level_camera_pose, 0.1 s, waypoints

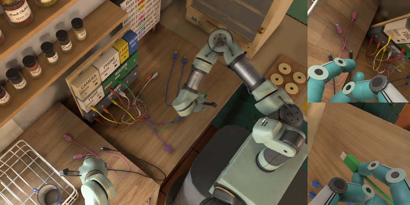R 256 1249 647, 46 74 49, -51 67 -53, 14, tips 0 27 100, 8 3 145, -8 3 145. L -198 1035 290, -28 77 58, -33 -64 69, 21, tips 0 -28 102, 12 -7 146, -11 -7 146. Base. Camera 1333, 2 89 45, 100 -2 0
R564812412546574549449567447014t500500500i500500500m500500500 L450759322472577558467436569021t500500500i500500500m500500500 B500500500

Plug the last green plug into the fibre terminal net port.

R561798420539572557459569441000i491499495m510499495 L450759322472577558466436569020t500500498i501499499
